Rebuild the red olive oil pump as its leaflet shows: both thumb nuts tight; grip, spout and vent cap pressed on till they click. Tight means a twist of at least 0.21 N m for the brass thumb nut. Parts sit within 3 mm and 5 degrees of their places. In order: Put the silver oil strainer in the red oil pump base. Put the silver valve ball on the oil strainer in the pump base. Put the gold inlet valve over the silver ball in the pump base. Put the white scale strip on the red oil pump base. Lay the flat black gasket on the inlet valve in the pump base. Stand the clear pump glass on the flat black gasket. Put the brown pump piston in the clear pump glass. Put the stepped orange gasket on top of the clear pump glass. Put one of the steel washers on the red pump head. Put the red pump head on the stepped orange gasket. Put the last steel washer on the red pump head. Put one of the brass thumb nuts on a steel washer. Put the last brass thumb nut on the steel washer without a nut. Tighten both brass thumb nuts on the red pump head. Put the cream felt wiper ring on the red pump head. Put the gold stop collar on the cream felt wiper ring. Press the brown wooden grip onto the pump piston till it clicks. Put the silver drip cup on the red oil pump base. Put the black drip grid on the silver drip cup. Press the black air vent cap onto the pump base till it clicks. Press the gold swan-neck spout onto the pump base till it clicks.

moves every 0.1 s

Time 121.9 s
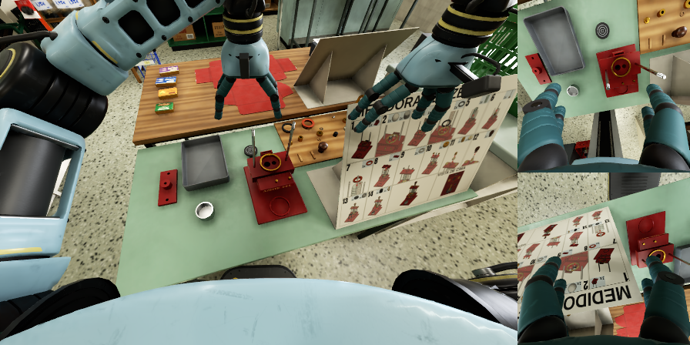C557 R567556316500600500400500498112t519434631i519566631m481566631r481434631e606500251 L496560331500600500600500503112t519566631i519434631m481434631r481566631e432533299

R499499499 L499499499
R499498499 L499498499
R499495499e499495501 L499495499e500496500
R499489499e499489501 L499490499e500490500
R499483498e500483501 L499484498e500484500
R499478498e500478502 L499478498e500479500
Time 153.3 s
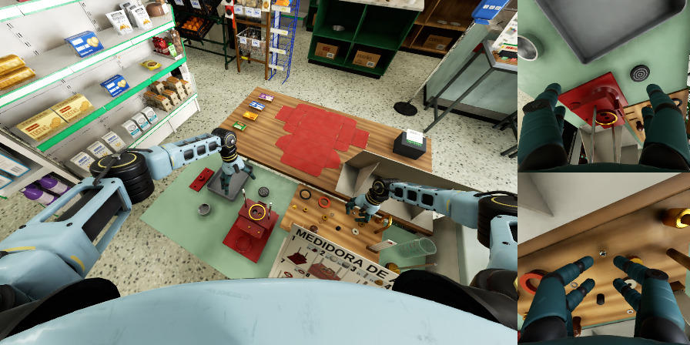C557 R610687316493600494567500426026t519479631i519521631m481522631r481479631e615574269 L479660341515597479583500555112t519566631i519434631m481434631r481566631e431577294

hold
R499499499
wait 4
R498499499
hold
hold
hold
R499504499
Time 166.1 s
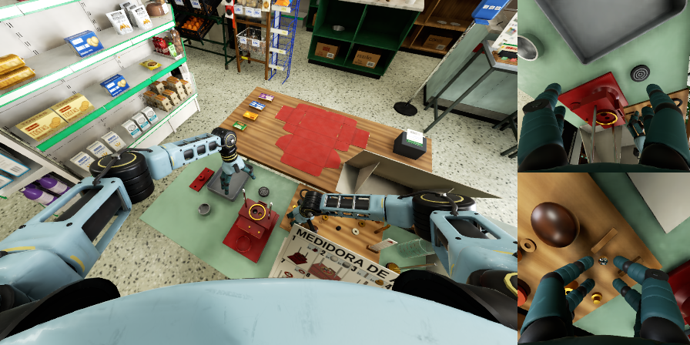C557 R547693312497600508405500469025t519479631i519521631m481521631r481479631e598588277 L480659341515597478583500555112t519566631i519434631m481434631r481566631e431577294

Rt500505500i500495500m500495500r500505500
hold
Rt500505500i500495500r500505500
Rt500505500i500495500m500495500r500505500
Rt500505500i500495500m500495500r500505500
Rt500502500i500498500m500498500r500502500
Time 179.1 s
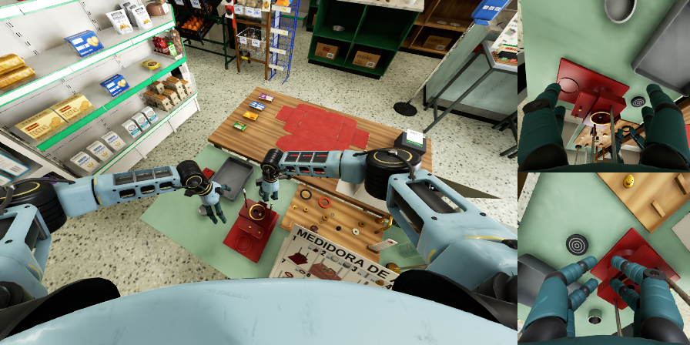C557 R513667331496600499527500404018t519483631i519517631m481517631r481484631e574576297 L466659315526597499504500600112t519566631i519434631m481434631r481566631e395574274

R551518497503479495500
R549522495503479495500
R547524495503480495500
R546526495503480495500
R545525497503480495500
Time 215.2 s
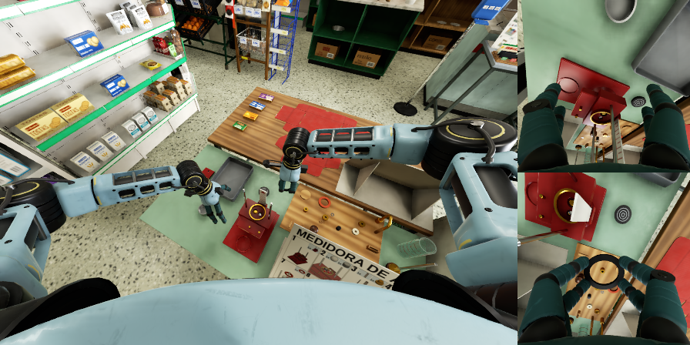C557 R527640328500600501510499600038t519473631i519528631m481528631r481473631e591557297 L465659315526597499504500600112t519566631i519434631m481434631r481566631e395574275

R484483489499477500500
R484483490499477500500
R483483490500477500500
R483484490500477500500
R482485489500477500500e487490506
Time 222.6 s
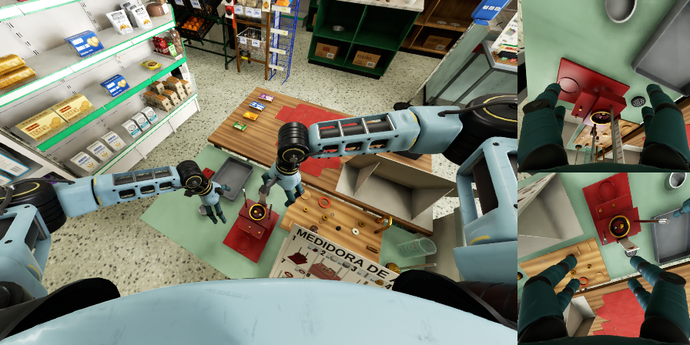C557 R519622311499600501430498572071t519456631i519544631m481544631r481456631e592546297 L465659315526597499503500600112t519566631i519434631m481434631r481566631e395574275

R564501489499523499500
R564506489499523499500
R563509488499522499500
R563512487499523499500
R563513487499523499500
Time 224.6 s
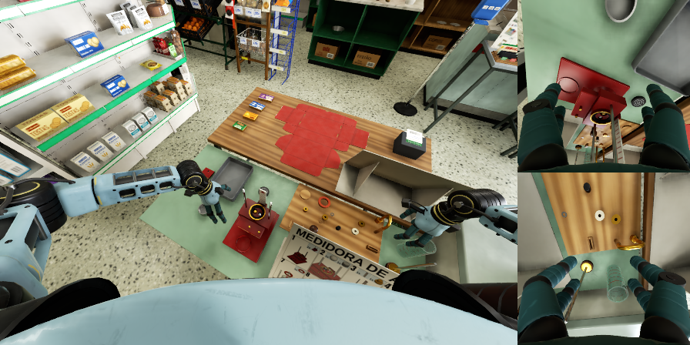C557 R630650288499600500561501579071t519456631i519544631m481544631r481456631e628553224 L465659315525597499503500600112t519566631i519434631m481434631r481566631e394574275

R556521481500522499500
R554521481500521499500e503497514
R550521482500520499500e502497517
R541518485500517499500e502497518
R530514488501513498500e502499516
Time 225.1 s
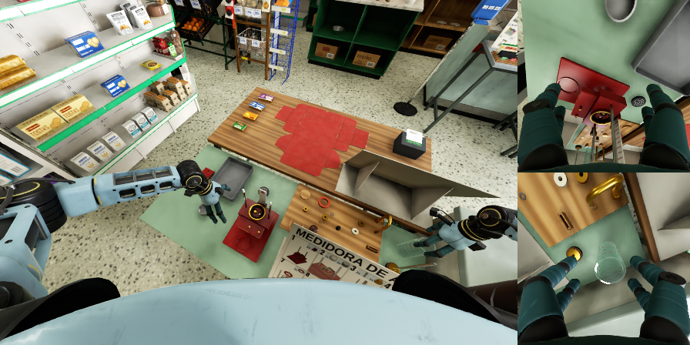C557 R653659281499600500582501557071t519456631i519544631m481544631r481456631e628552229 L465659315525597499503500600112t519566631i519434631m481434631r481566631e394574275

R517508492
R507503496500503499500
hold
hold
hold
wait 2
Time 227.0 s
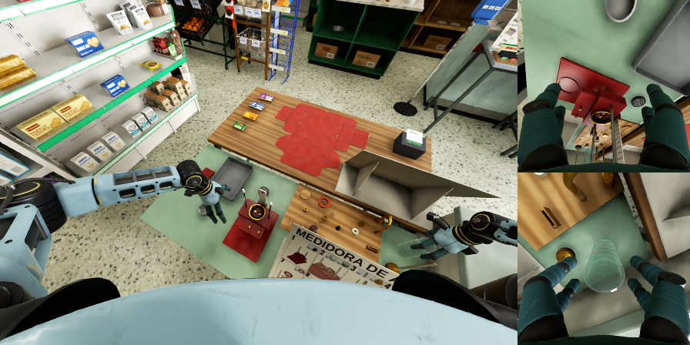C557 R655668280499600500585501553071t519456631i519544631m481544631r481456631e629554239 L465659315525597499503500600112t519566631i519434631m481434631r481566631e394574275

hold
R499499499
hold
hold
hold
Rt500512500i500488500m500488500r500511500
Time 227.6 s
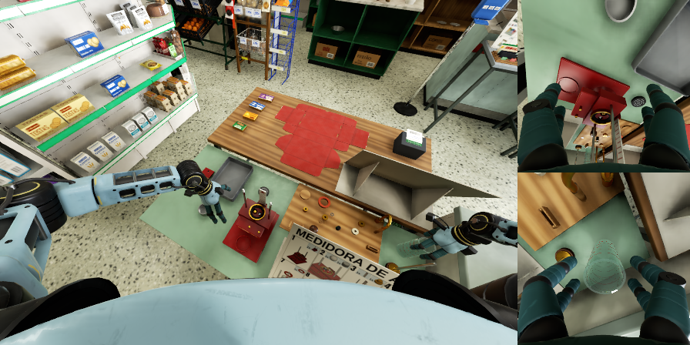C557 R655669280500600500585500553071t519456631i519544631m481544631r481456631e629554239 L465659315525597499503500600112t519566631i519434631m481434631r481566631e394574275

hold
Rt500512500i500488500m500488500r500511500
Rt500512500i500488500m500488500r500512500
Rt500505500i500490500m500489500r500512500
Rt500505500i500495500m500501500r500501500
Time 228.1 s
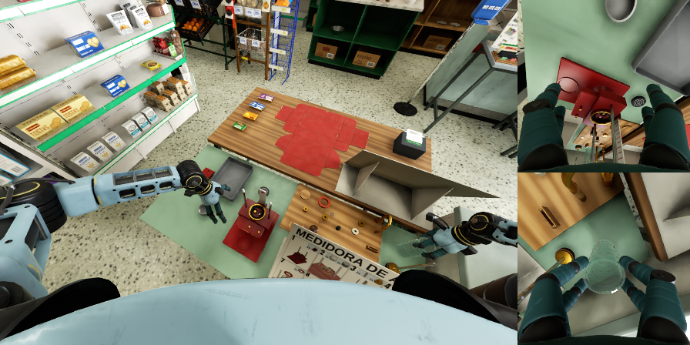C557 R655668280500600500585500553040t519472631i519528632m481531632r481469632e629554239 L465659315525597499503500600112t519566631i519434631m481434631r481566631e394574275

Rt500504499i500495499m500494499r500505499
Rt500510497i500486496m500484496r500515496
Rt500515496i500478493m500475493r500524493
Rt500511497i500482495m500480495r500519495
Rr500519495
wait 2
R499492499
R498485499
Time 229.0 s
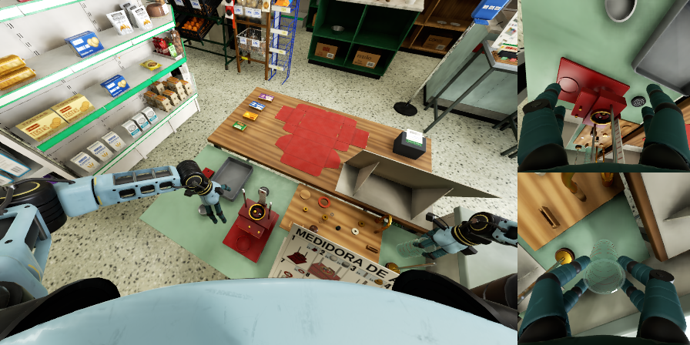C557 R655668280500600500585500553036t519475631i519527631m481530631r481470631e629554239 L465659315525597499503500600112t519566631i519434631m481434631r481566631e394574275

R498476500500497500500
R496468501500494500500
R489459503500488500500t499512497i500481494m500478494r500521494
R479451506500484500500t499513496i500478493m500475493r500524493
R468449507500480500500t499515495i500476491m500473491r500526491
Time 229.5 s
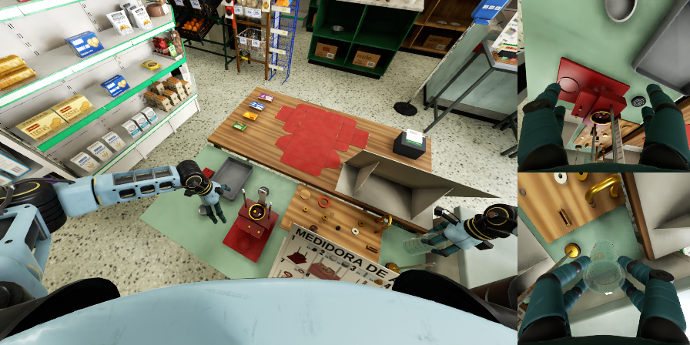C557 R652653281500600500578500563035t519475631i519526631m481530631r481471631e628550227 L465659315525597499503500600112t519566631i519434631m481434631r481566631e394574275

R458452508500479500500i500476492
R450457508500478500500t499514496
R446461509500478501500m500474492r500525492
R443465509500478501500
R442467509500478501500
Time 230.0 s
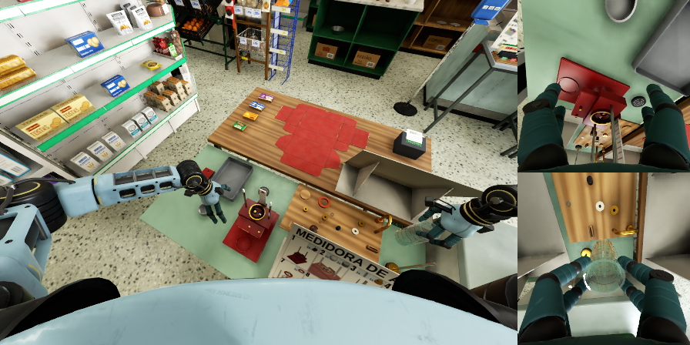C557 R634636285501600501556499583034t519475630i519526631m481530631r481471631e626545217 L465659315525597499503500600112t519566631i519434631m481434631r481566631e394574275

R440469509499478501500
R439470509499478501500
R438472510500479501500e504504512
R438473510500479501500e505507518
R438474511500478501500e506509527
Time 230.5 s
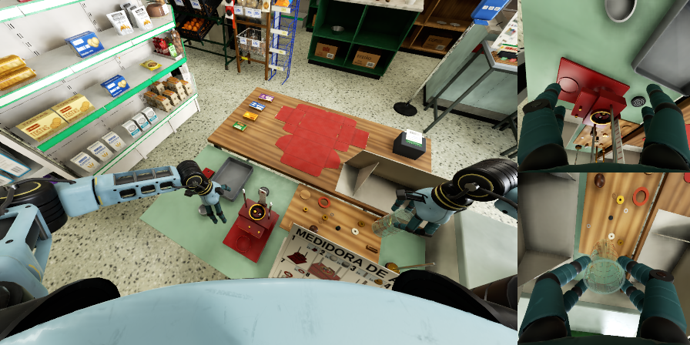C557 R605622290501600501522499597034t519475630i519526631m481530631r481471631e627545220 L465659315525597499503500600112t519566631i519434631m481434631r481566631e395574275

R438474511499478501500
R438475511499478501500
R437475511499478501500
R437476511500478501500
R436477511500478501500
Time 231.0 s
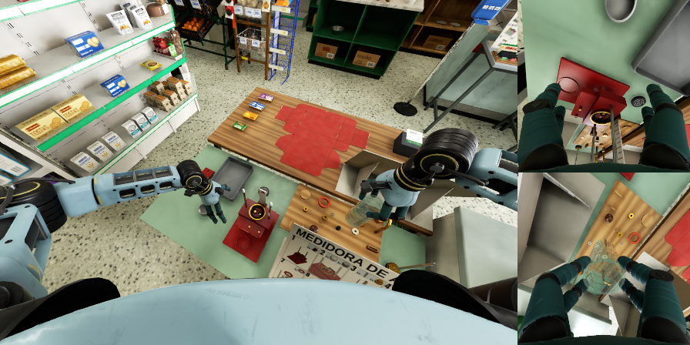C557 R578610296501600500489500599034t519475630i519526631m481530631r481471631e629548239 L465659315525597499504500600112t519566631i519434631m481434631r481566631e394574275

R437478511500478501500
R437479512500478501500e481503572
R437479512500478501500e474497571
R437480512500478501500
R436482512500478501500
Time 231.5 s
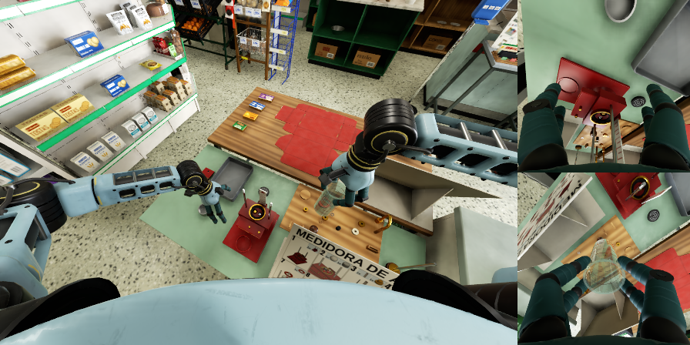C557 R550601301501600500456500590034t519475630i519526631m481530631r481471631e620549270 L465659315525597499503500600112t519566631i519434631m481434631r481566631e395574275

R436484513500478501500
R435486513500478501500
R435489513500478501500
R435493513500479501500e441495541
R436499514501479501500e440497534
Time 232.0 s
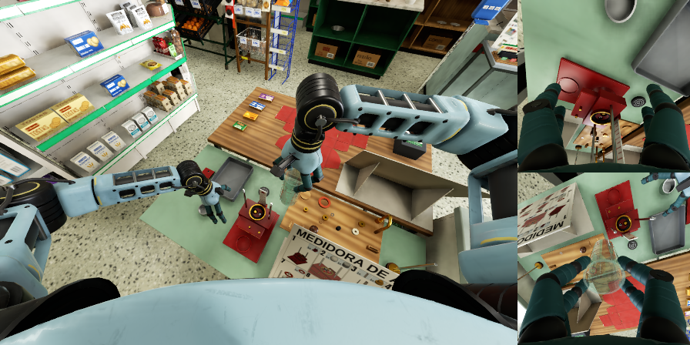C557 R522595307501600500429501570034t519475630i519526631m481530631r481471631e596548294 L465659315525597499503500600112t519566631i519434631m481434631r481566631e395574275

R439510513501478501500e442502527
R444522512501479501500e448507520
R461536508500484501500
R478547504501490502500
R493553501
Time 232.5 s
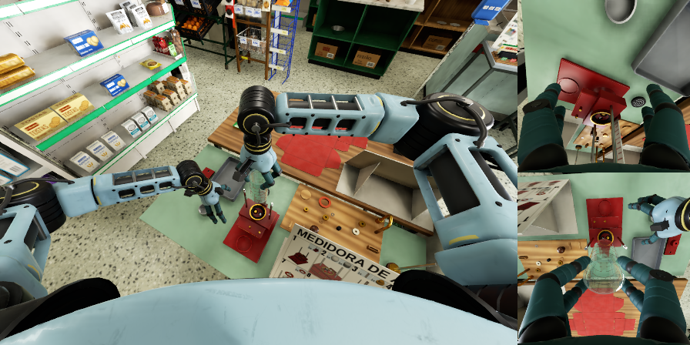C557 R501606312501600500412501548034t519476630i519526631m481530631r481471631e577551302 L466659315526597499504500600112t519566631i519434631m481434631r481566631e395574274

R500555500
R502554499i501477492m501474491r501525492
R501551499
R501544498
R501537498500500500500
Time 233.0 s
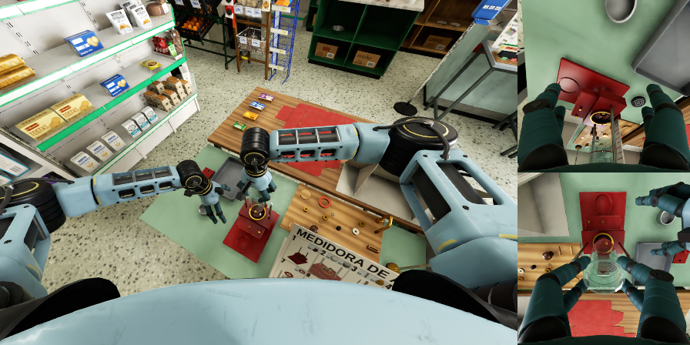C557 R500629313500600500412500547034t519476630i519526631m481530631r481471631e574562302 L465659315526597499503500600112t519566631i519434631m481434631r481566631e395574274

R502530499i501477492m501474492r501525492
R502525499i501477492m501474492r501525492
R502516498i501477492m501474492r501525492
R501507499i501477492m501474492r501525492
Ri501477492m501474492r501525492
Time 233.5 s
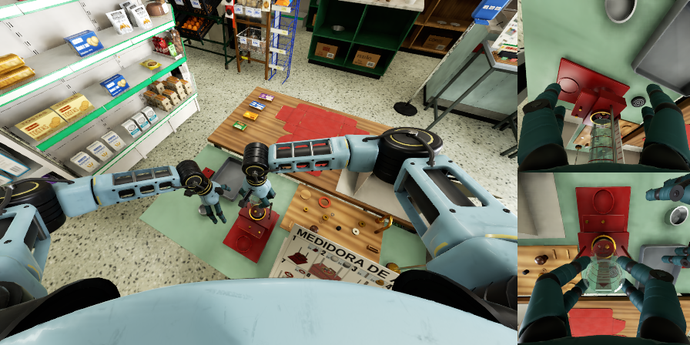C557 R500639313500600500412500547034t519476630i519526631m481530631r481471631e573566301 L465659315526597499503500600112t519566631i519434631m481434631r481566631e395574274

Ri501477492m501474492r501525492
Ri501477492m501474492r501525492
Ri501477492m501474492r501525492
Ri501477492m501474492r501525492
Ri501477492m501474492r501525492
Ri502477492m502474492r502525492
Ri502477492m502474492r502525492
Ri502477492m502474492r502525492
Ri502477492m502474492r502525492
Rt499513497i502477492m502474491r502525492
R502499498i502477492m502474491r502525492
Ri502477492m502474492r502525492
R502499499i502477492m502474491r502525492
R502499499i502477492m502474491r502525492
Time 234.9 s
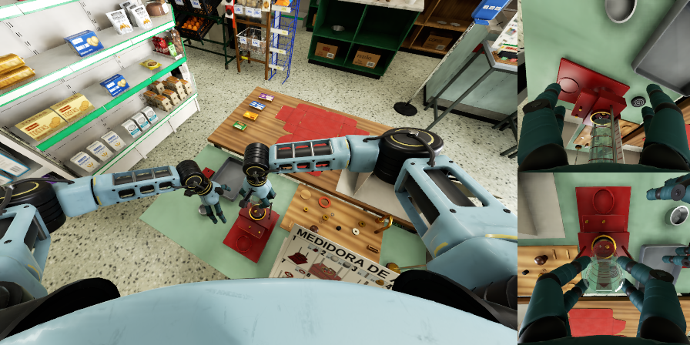C557 R500640313500600500412500547034t519476631i519526631m481530631r481471631e574566301 L465659315526597499503500600112t519566631i519434631m481434631r481566631e395574275

Ri502477492m502474491r502525492
Ri502477492m502474491r502525492
Ri502477492m502474491r502525492
R501502499i502477492m502474491r502525492
R501509498i502477492m502474491r502525492
R501513498i502477492m502474491r502525492
R501513498i502477492m502474491r502525492
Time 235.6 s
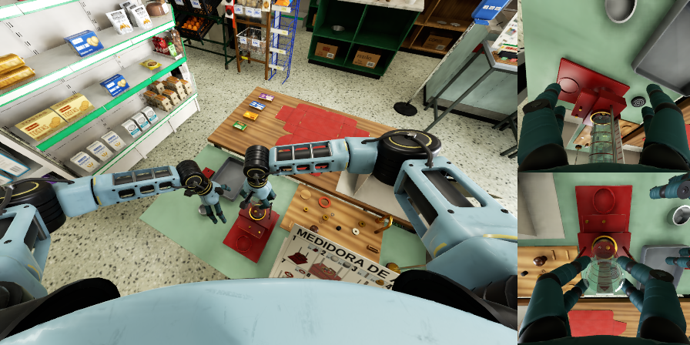C557 R501642313500600500412500547034t519476631i519526631m481530631r481471631e574567300 L465659315526597499503500600112t519566631i519434631m481434631r481566631e395574275

R500508499i502477492m502474491r502525492
Ri502477492m502474491r502526492
Ri502477492m502474491r502526492
Ri502477492m502474491r502525492
Ri502477492m502474491r502526492
Ri502477492m502474491r502526492
Ri502477492m502474491r502526492
Ri502477492m502474491r502526492
Ri502477492m502474491r502526492
Ri502477492m502474491r502526492
Ri502477492m502474491r502526492
Ri502477492m502474491r502526492
R501500499t499507498i501488497m501486497r501513497
Rt500501500i500501500m500501500r500501500
Rt500498500i500502500m500502500r500498500
Rt500496500i500504500m500504500r500496500
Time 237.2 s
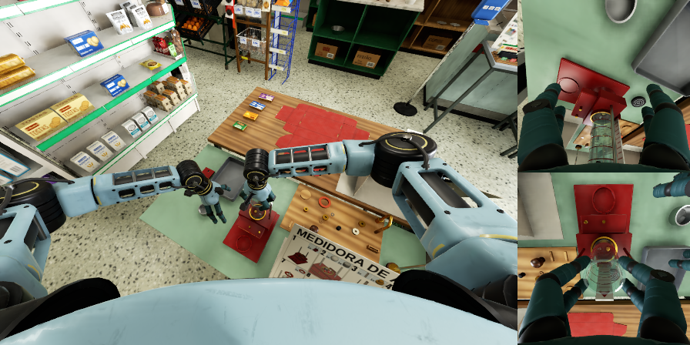C557 R500645313500600500412500547037t520475631i519528631m481532631r481469631e573568300 L465659315526597499503500600112t519566631i519434631m481434631r481566631e395574275

Rt500490500i500508500m500506500r500493500
Rt499490500i500508500m500507500r500493500
R501500499i500506500m500503500r500497500
Rt499498500i500502500m500499500r500501500
hold
hold
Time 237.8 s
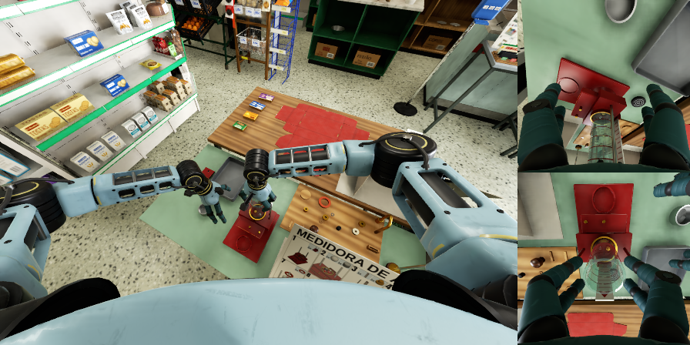C557 R500645313500600500412500547055t519464631i519535631m481537631r481464631e573568300 L465659315526597499504500600112t519566631i519434631m481434631r481566631e395574275

R501491499
R501482499m500499500
R502473499500503500500
R505468500500507500500
R512462500500512500500
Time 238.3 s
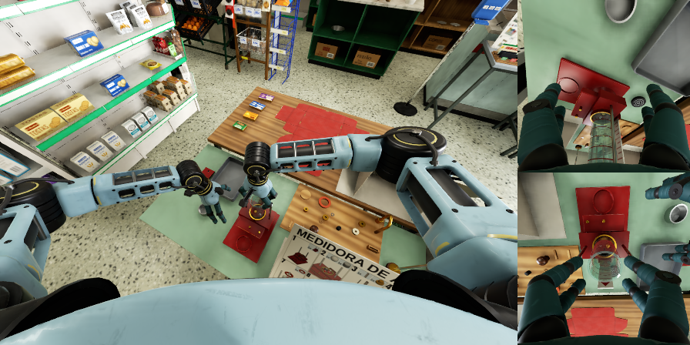C557 R501637313500600500413500550055t518464631i519535631m481536631r481465631e575565301 L465659315526597499503500600112t519566631i519434631m481434631r481566631e395574275

R521457500501517500500
R532459498501520499500
R543466495500522499500
R551476492500523499500
R555486490500523499500
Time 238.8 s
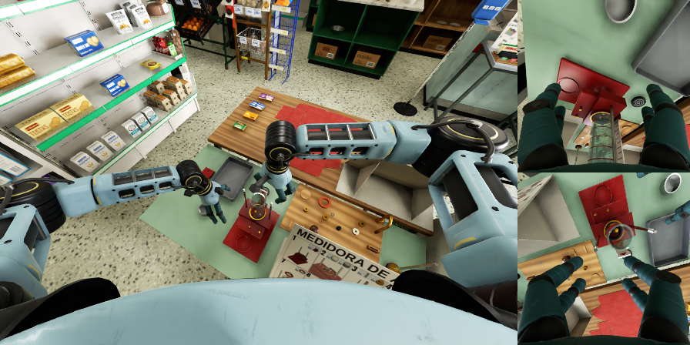C557 R515621312500600502432499573055t518465631i519535631m481535631r481465631e590557297 L465659315526597499504500600112t519566631i519434631m481434631r481566631e395574275

R557494488500522499500
R557500486499522499500
R557505485499523498500
R556508484499523498500
R556510484500523498500
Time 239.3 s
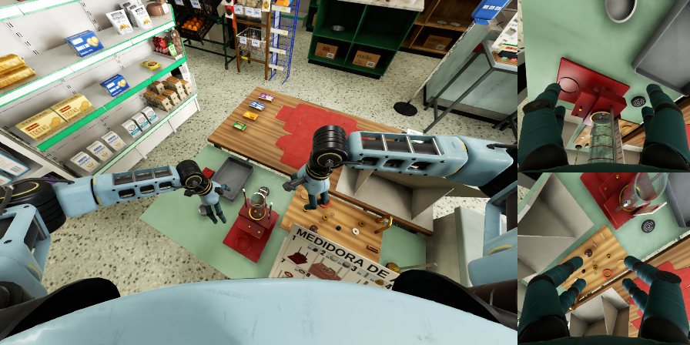C557 R540620307502600502461499592055t518465631i519535631m481535631r481465631e611556281 L465659315526597499503500600112t519566631i519434631m481434631r481566631e395574275

R556511482500522498500
R555512481500522498500
R554512481499522499500
R553513480499522499500
R553513480500522498500
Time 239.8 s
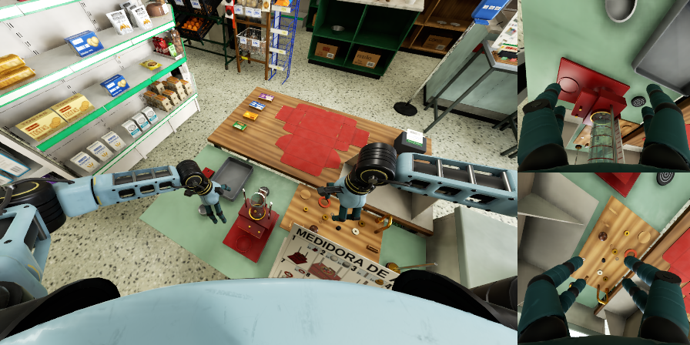C557 R565626299503600500495500600055t518465631i519535631m481535631r481465631e626554257 L465659315526597499503500600112t519566631i519434631m481434631r481566631e394574275

R552513479500522498500
R552512478500522498500
R552512477499522498500
R551512477499523498500
R551512476500523499500
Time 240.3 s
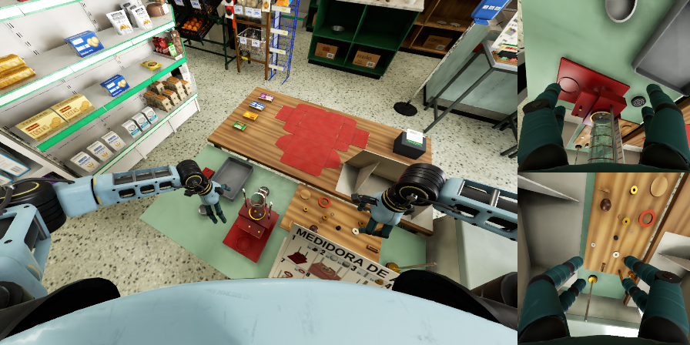C557 R586631291505600499526500597055t518465631i519535631m481535631r481465631e629549234 L465659315526597499503500600112t519566631i519434631m481434631r481566631e394574275

R551511475500522499500e495489459
R550510473500522499500e493490460
R549509473499522499500e492492466
R549509471499522499500e491492469
R549508470499522498500
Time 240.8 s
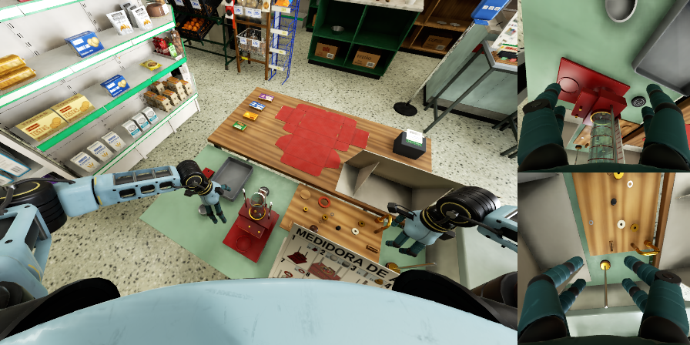C557 R611637279504600496560501580055t518465631i519535631m481535631r481465631e626544217 L465659315525597499504500600112t519566631i519434631m481434631r481566631e394574275

R548506468499522498500
R547505466499522498500
R544503466499521499500e490494478
R540502466499520499500e490496479
R531501471500517499500
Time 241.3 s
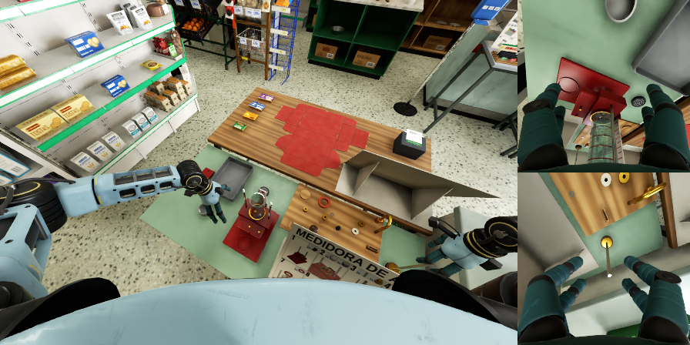C557 R632640264504600493583501556055t518465631i519535631m481535631r481465631e622541206 L465659315525597499503500600112t519566631i519434631m481434631r481566631e395574275

R522500476500513499500
R512499485
hold
hold
hold
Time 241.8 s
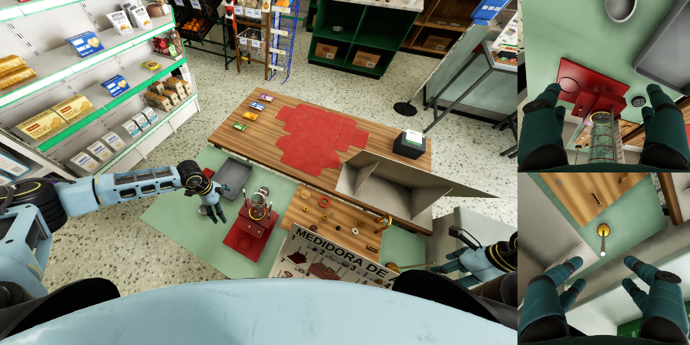C557 R638640258504600493589500546055t518465631i519535631m481535631r481465631e620540202 L465659315525597499503500600112t519566631i519434631m481434631r481566631e395574275

hold
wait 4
R498499500
hold
R498499499
hold
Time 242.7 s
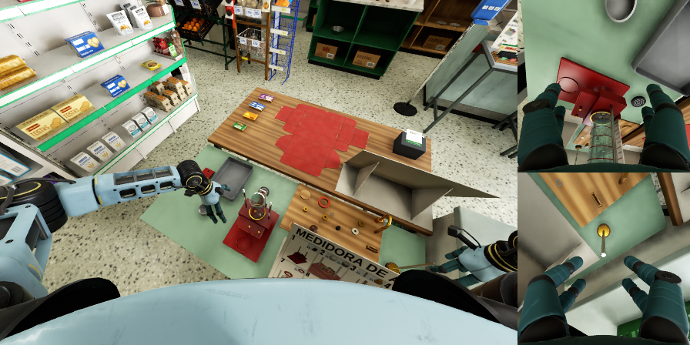C557 R638640258504600493589500546055t518465631i519535631m481535631r481465631e620540203 L465659315525597499503500600112t519566631i519434631m481434631r481566631e395574275

hold
R499508499t500512500i500488500m500488500r500512500
R498516499
R498522499t500511500i500488500m500488500r500511500
R499522500t500505499i500491498m500491498r500509498
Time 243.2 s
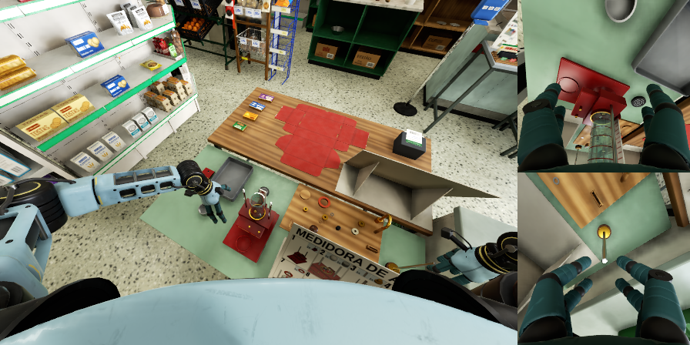C557 R638646258504600493589500546031t518476631i519524631m481524631r481476631e621541205 L465659316525597499503500600112t519566631i519434631m481434631r481566631e395574275

R499522500t500502500i500497500m500497500r500503500e506508510
R499520499t500506498i500490497m500490497r500511497e505509509
R498513499t500499500i500501500m500501500r500499500
Rt500499501i500502501m500502501
Rr500495501
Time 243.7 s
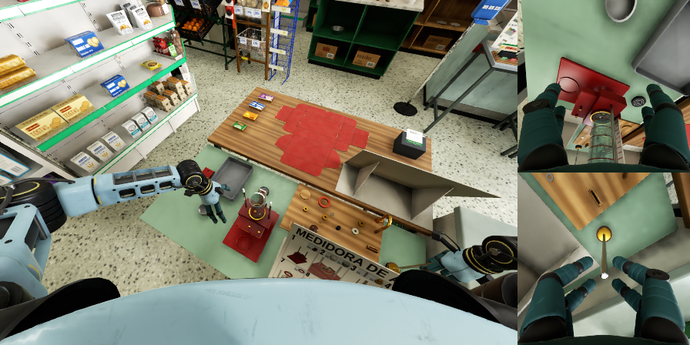C557 R638652259504600493589500546027t518478631i519521630m481521631r481480630e623543209 L465659315525597499504500600112t519566631i519434631m481434631r481566631e394574275

Rm500502501
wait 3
R500500499t500505500i500495500m500495500r500504501
hold
Rt500505500i500495500m500495500r500505500
Rt500505500i500495500m500495500r500506500
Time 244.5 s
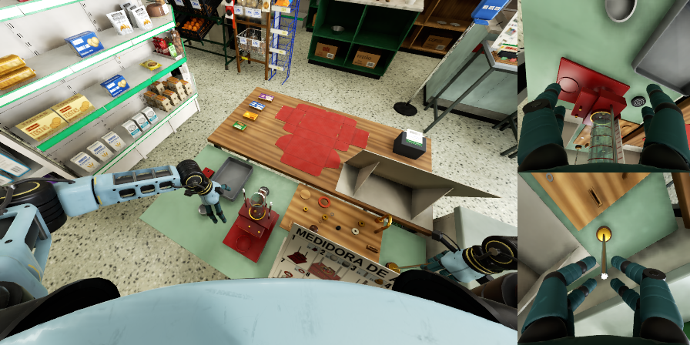C557 R638652259504600493589500546018t518483631i519517631m481517631r481482631e623544209 L465659315525597499503500600112t519566631i519434631m481434631r481566631e394574275

Rt500505500i500495500m500495500r500506500
R499499498t500505500i500495500m500495500r500505500
Rt500505500i500495500m500495500r500506500
Rt500505500i500495500m500495500r500506500
Rt500505500i500495500m500495500r500506500
